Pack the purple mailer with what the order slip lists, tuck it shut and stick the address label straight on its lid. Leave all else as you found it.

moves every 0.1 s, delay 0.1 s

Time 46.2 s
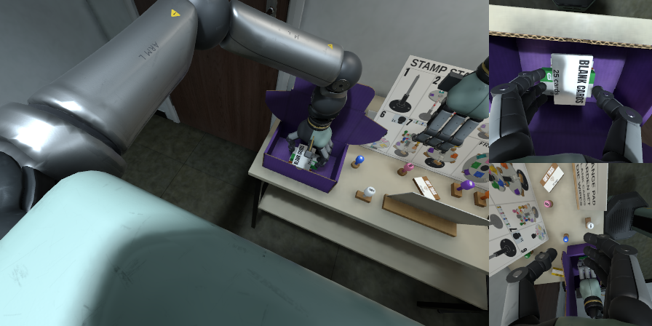C561 R608599330499600500450500413042t500469645i523529646m500529647r477529647e619505258 L551648347501600499410502543073t500544645i523453646m500454646r477454646e484544342 E525560

L499492499i500503500m500503500r500503500
L499496499i500503500
hold
hold
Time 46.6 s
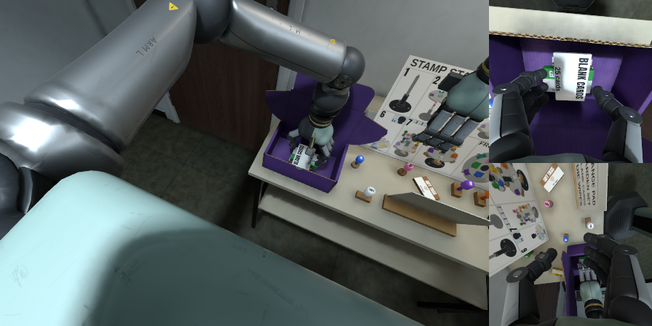C561 R608599330499600500450500413042t500469645i523529646m500529647r477529647e619505258 L552645347501600499410502543070t500544645i523456646m500457646r477457646e484541342 E525560

R492499508500499499500 L499490500t500496500i500503500m500504500r500504500
R483500518500497499500 L498478500t500493500i500506500m500507500r500507500
R474500529500496500500 L497465501500501500500t500490500i500510500m500510500r500510500
R469500534500495500500 L494456502500504500500t500489500i500511500m500511500r500511500
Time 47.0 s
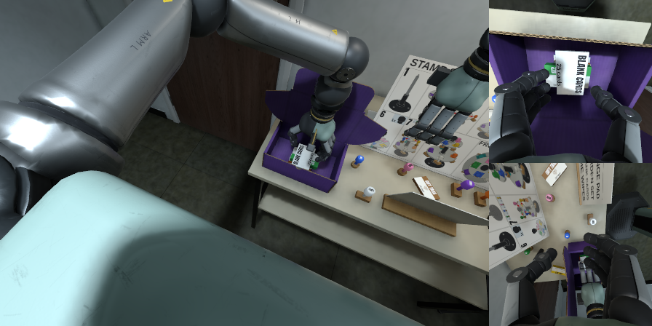C561 R603599335500600500452500412042t500469645i523529646m500529647r477529647e616505262 L551639347501600500410501543062t500541645i523460647m500461646r477461646e483539342 E525560

R472500531500496499500 L485452507500515500500t500498500i500501500m500501500r500501500
R480500521501497499500 L474454512500527500500t500494500i500502500m500503500r500503500
R489499511 L468457515500534501500t500499500i500502500r500502500e471464499
L466461517500537501500t500496500i500505500m500505500r500505500e472465496
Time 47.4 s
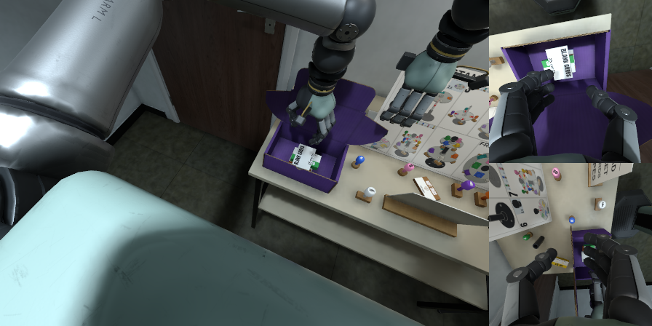C561 R594600347501600500458500409042t500469645i523529646m500529647r477529647e606507273 L544619351502600500425502566050t500534645i523466647m500467646r477467646e475526342 E525560

L469466521500539501500t500499500i500501500m500500501r500500501
L473472525500539501500t500495500i500502500m500502500r500501500
L479479529500539501500t500499500r500501500
L482482533500540501500t500498500
